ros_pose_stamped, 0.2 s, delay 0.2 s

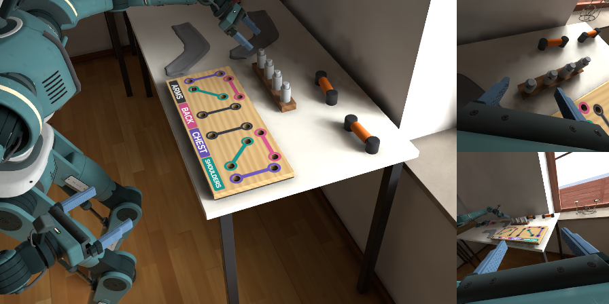R 285 -390 255, 71 70 -10, 69 -72 -5, 110. L 632 426 130, 67 -23 -70, -32 -95 0, 92. Base. Camera 542 -1016 983, -1 72 -69, 100 -4 -6
right_pose: {position: {x: 0.2847, y: -0.3901, z: 0.2551}, orientation: {x: -0.692, y: -0.263, z: -0.617, w: 0.268}}
right_gripper: {position: 0.1100}
left_pose: {position: {x: 0.6322, y: 0.4255, z: 0.1302}, orientation: {x: 0.911, y: -0.152, z: 0.379, w: 0.062}}
left_gripper: {position: 0.0916}
base: {forward: 0.0000, left: 0.0000, turn_left: 0.000}

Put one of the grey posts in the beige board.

left_pose: {position: {x: 0.6549, y: 0.4178, z: 0.0767}, orientation: {x: 0.911, y: -0.154, z: 0.379, w: 0.058}}
left_gripper: {position: 0.0541}
base: {forward: -0.0001, left: 0.0001, turn_left: 0.000}
